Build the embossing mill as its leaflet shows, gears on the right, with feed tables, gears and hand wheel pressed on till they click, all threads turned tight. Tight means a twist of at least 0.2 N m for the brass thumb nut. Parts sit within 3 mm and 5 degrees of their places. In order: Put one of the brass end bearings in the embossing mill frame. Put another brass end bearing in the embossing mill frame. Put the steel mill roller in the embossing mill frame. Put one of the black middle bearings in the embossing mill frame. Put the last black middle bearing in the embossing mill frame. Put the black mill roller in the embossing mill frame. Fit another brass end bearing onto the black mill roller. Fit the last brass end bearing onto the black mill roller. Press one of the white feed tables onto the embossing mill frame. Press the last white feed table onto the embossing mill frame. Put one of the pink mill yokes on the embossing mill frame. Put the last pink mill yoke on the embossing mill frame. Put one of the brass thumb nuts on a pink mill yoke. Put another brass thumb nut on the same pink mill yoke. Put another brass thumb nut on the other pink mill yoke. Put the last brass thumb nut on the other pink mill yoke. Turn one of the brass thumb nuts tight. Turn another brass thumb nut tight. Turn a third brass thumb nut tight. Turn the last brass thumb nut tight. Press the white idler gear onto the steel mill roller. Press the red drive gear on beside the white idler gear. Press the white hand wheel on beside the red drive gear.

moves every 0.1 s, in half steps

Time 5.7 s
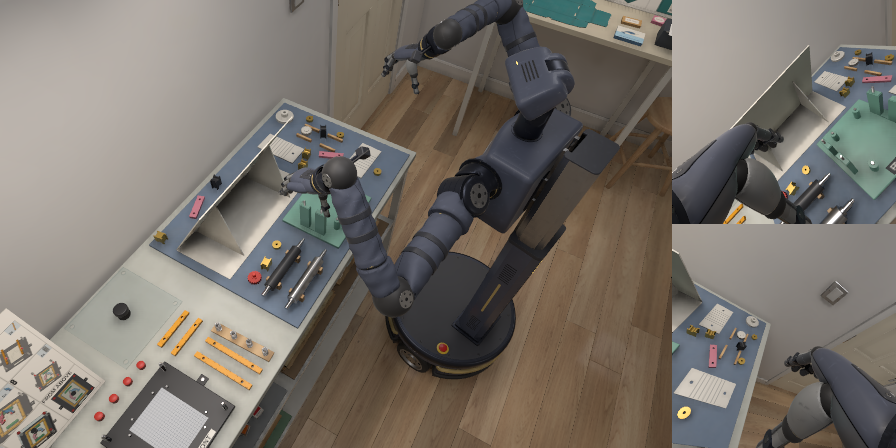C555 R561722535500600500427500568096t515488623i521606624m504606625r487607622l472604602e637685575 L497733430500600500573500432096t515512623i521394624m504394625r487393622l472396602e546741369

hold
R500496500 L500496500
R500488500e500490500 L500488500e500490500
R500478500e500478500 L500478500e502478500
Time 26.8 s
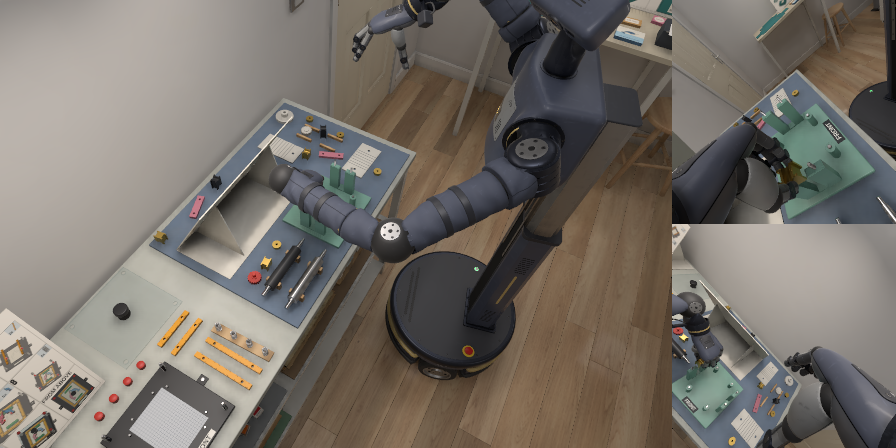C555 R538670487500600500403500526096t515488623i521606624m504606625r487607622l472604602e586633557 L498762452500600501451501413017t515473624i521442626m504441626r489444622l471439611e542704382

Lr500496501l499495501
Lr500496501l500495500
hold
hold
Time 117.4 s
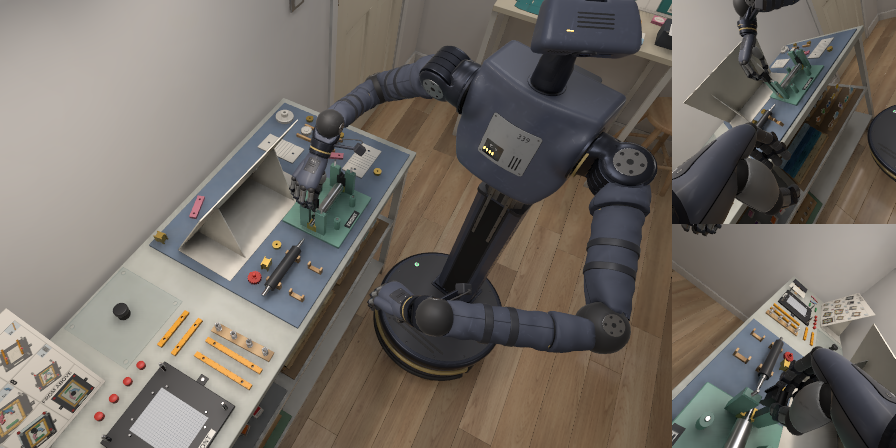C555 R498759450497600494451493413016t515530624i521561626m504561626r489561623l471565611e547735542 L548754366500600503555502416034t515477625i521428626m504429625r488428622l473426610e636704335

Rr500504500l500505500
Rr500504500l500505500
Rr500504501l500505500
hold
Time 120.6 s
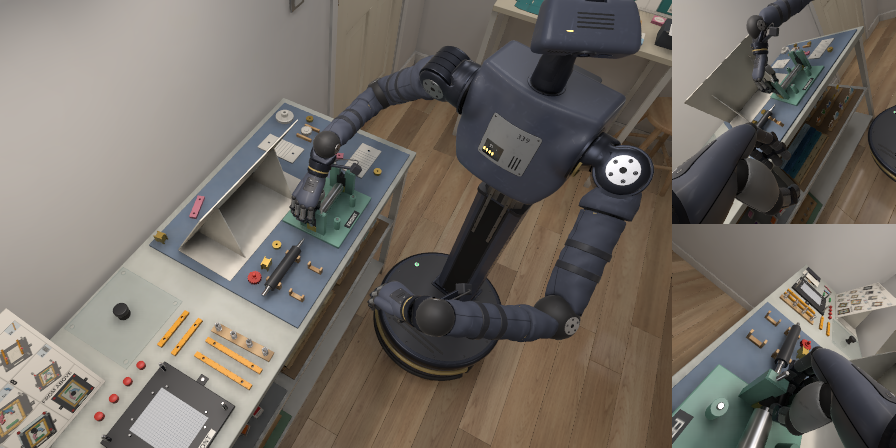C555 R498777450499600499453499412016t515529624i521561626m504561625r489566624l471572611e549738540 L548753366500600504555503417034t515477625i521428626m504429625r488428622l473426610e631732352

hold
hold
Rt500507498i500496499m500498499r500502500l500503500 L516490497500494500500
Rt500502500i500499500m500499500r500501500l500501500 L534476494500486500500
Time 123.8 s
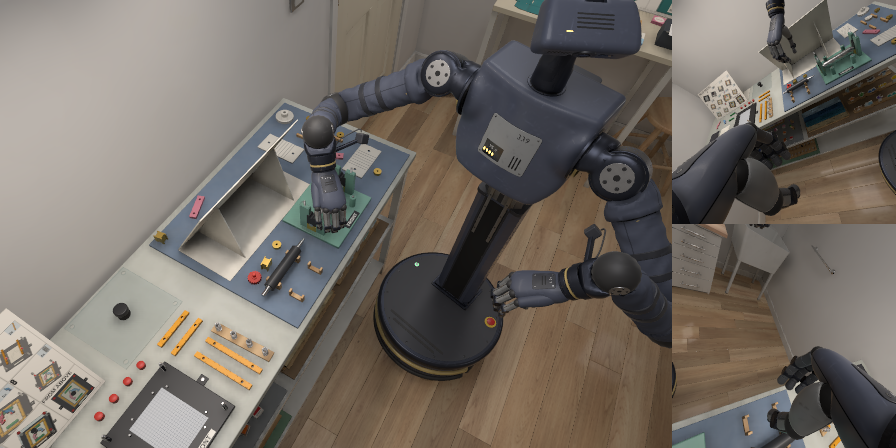C555 R513735418500600500527500404034t515522625i521571626m504571625r488572622l472574609e513726507 L606720356500600500597500475034t515477625i521428626m504429625r488428622l473426610e687724345

B500500522
R502500498 B500500539
L504500498 B500500553
B500500563
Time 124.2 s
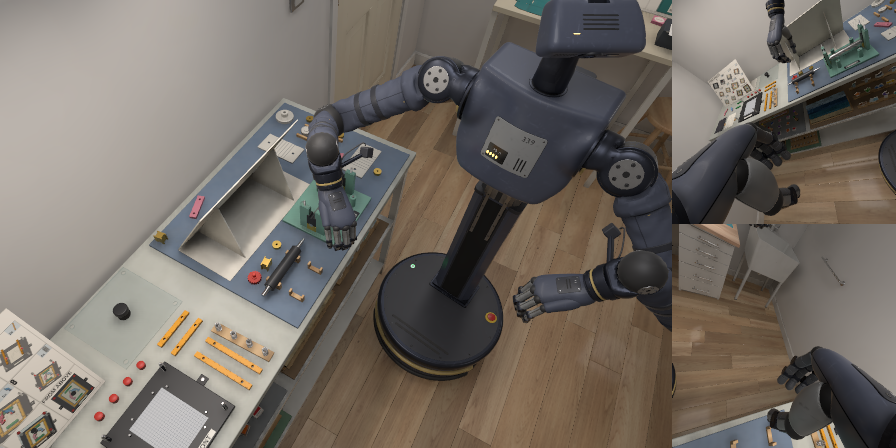C555 R519735403500600500539500408034t515522625i521571626m504571625r488572622l472574609e510727495 L619720353500600500599500488034t515477625i521428626m504429625r488428622l473426610e698724351

R504498498 B500500569
L502500500 B500500572
R500500500 B500500571
B500500566
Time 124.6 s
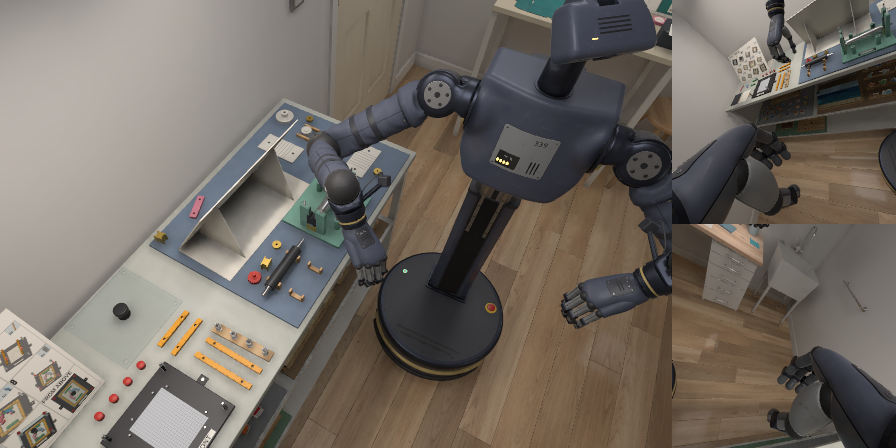C555 R534735381500600500557500418034t515522625i521571626m504571625r488572622l472574609e506727468 L642720353500600500600500509034t515477625i521428626m504429625r488428622l473426610e720724368

B500500558
R499500502 B500500546
B500500532
R497500503 B500500515
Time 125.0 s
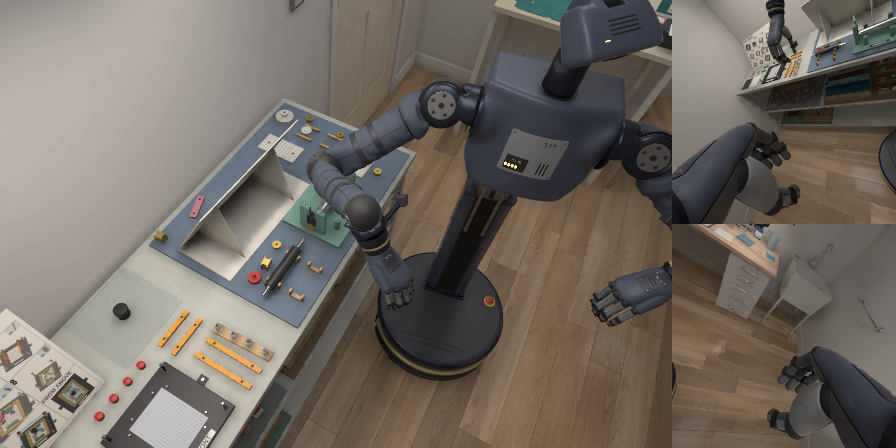C555 R545735369500600500567501426034t515522625i521571626m504571625r488572622l472574609e506727450 L656720355500600500598500521034t515477625i521428626m504429625r488428622l473426610e733724381

L495498502 B503500503
R497500503 B509500495
B517500491
B525500488
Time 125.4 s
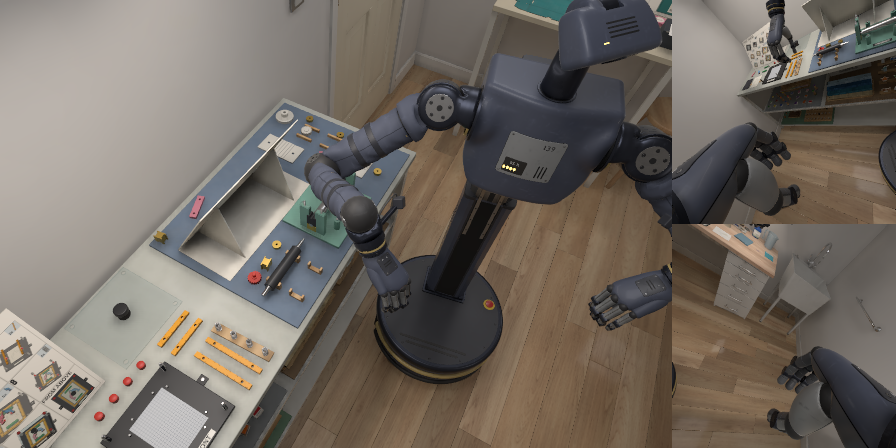C555 R543734368500600500566500425034t515522625i521571626m504571625r488572622l472574609e505726448 L654719352500600499598500520034t515477625i521428626m504429625r488428622l473426610e731724377

B534500485
B541499481
B548499478
R496502499 L494502498 B554499477
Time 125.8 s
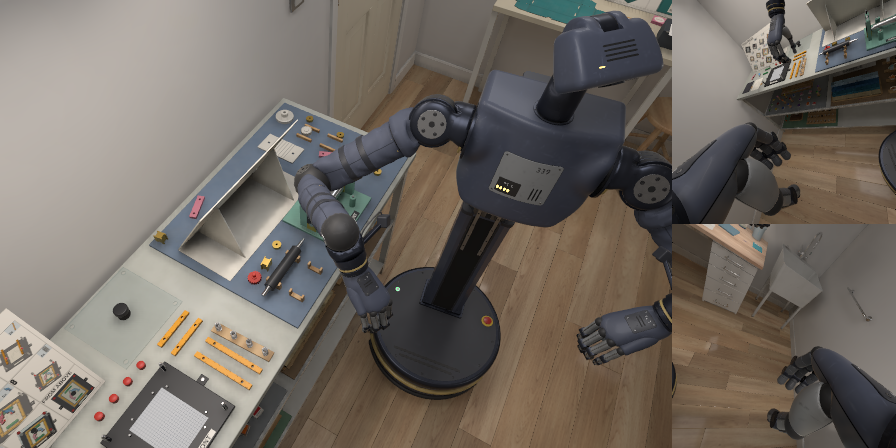C555 R531734354500600500562500421034t515522625i521571626m504571625r488572622l472574609e498726439 L640719332500600499599500514034t515477625i521428626m504429625r488428622l473426610e721724356

B559499476
B563498472
B567498470
B570498470
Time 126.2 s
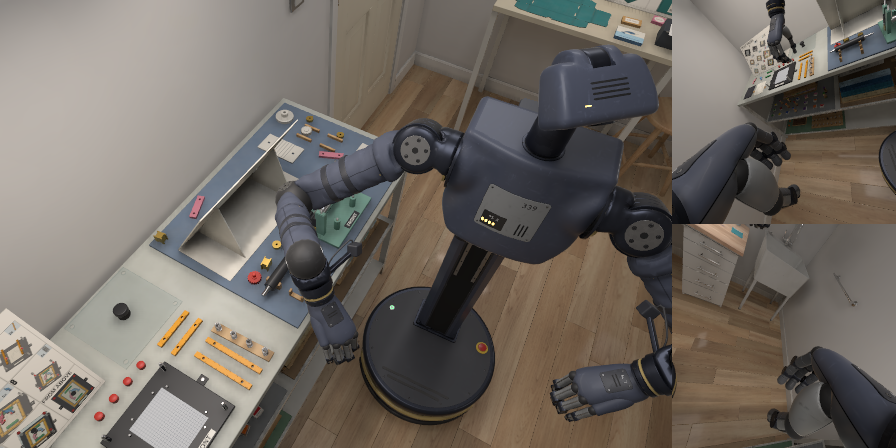C555 R512735337500600500555500416034t515522625i521571626m504571625r488572622l472574609e488726425 L619720306500600500600500505034t515477625i521428626m504429625r488428622l473426610e702724324

B571498471
B572498469
L500498500 B572498469
B571498470
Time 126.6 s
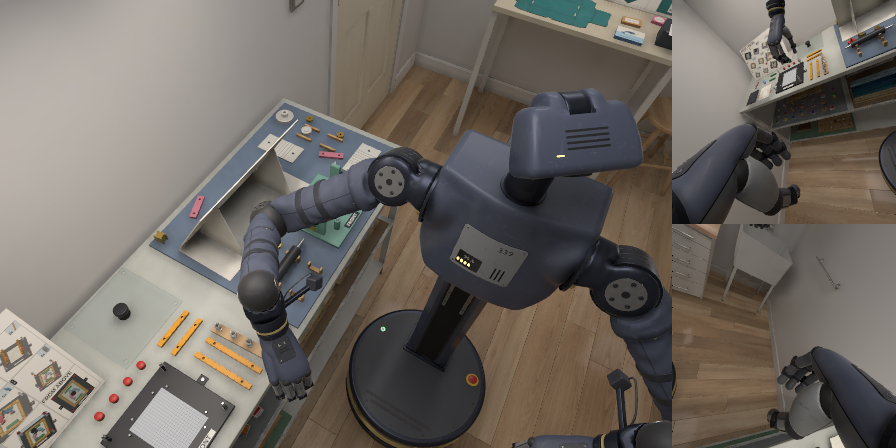C555 R490735320500600500547500412034t515522625i521571626m504571625r488572622l472574609e474726409 L594720279500600500600500496034t515477625i521428626m504429625r488428622l473426610e679724290

R498500502 B568498471
L500500502 B565498472
B561498474
B555499477
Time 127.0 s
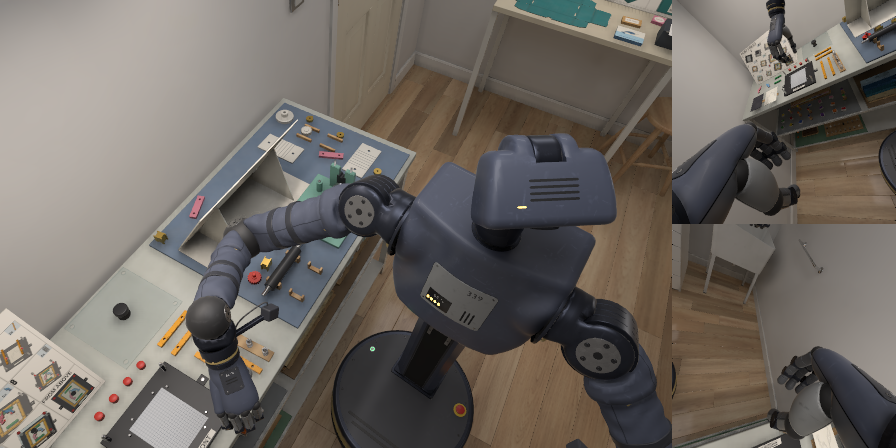C555 R469735307500600500539500408034t515522625i521571626m504571625r488572622l472574609e461726397 L569720257500600500599500488034t515477625i521428626m504429625r488428622l472426610e654724260

R502498502 B549499480
B543499482
R504498502 B537499484
B529499488
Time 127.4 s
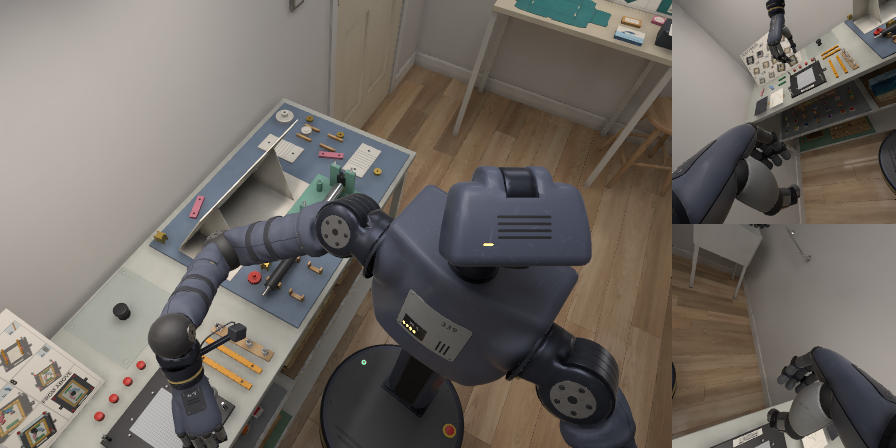C555 R455735299500600501534501406034t515522625i521571626m504571625r488572622l472574609e451726389 L553720244500600500598500483034t515477625i521428626m504429625r488428622l472426610e636724241

L504498502 B520499492
B512500496
B504500498
B500500495
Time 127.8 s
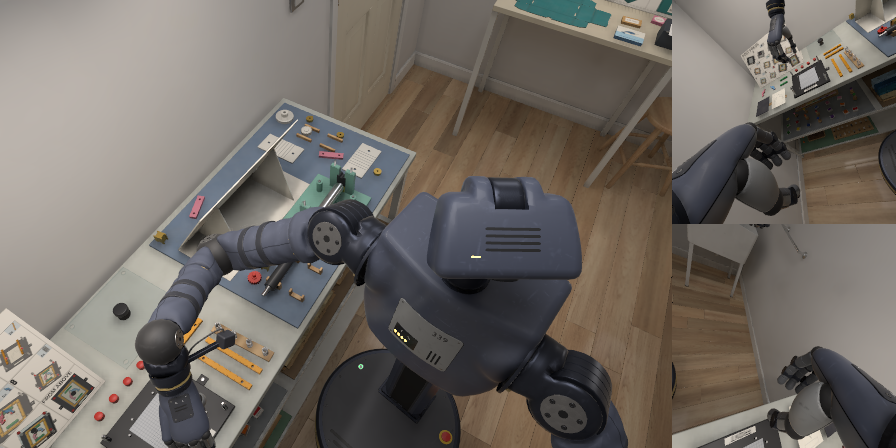C555 R452735297500600501533500406034t515522625i521571626m504571625r488572622l472574609e447726386 L549720240500600500598500482034t515477625i521428626m504429625r488428622l473426610e631724236

B499500490
B500500483
B500500477
L496500500 B500500471
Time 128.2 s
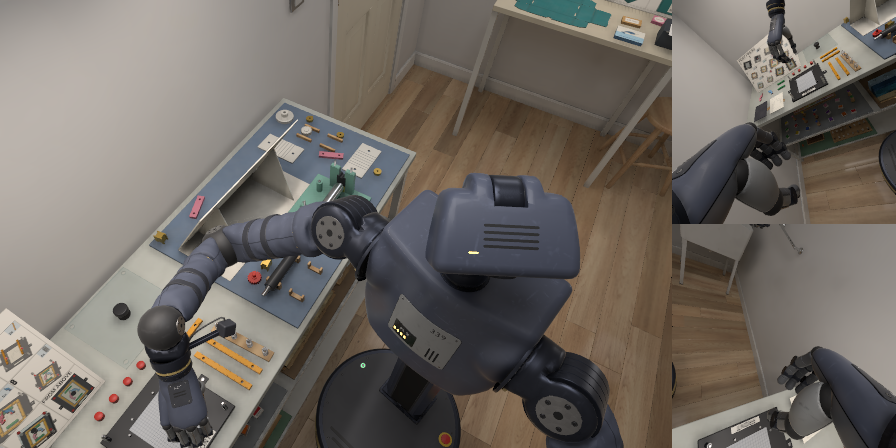C555 R450735303500600500528500404034t515522625i521571626m504571625r488572622l472574609e449726391 L543720242500600500597500477034t515477625i521428626m504429625r488428622l473426610e626724233

R500500502 L498500502 B500500466
B500500461
B500500456
B500500451
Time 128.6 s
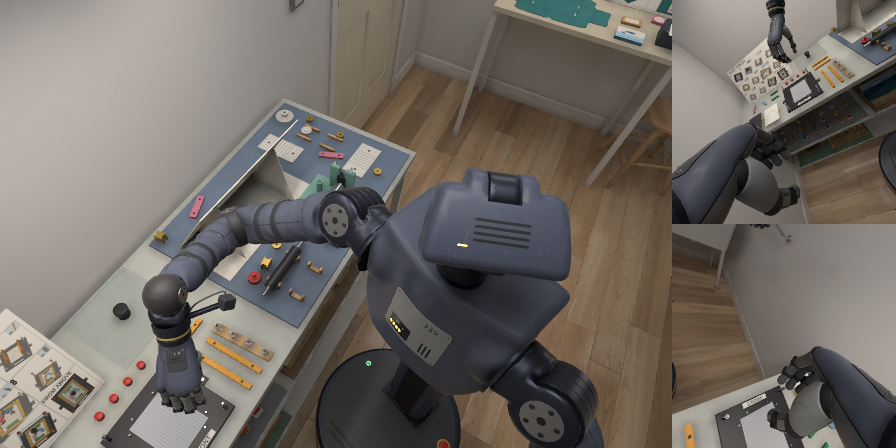C555 R445735318500600500516500401034t515522625i521571626m504571625r488572622l472574609e455726405 L531720246500600500594500465034t515477625i521428626m504429625r488428622l473426610e613724227

R498500500 L498500500 B500500446
R498500502 B500500442
B500500437
B500500433
